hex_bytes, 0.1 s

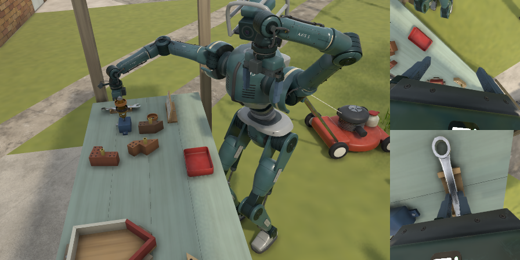R -446 897 1516, 0 100 0, -13 0 99, 17. L 184 485 884, 0 100 0, 63 0 -77, 110. Base. Camera 919, -2 57 82, 100 4 0

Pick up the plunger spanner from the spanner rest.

8007FF75C800800800FF6800800800800800800000800800800
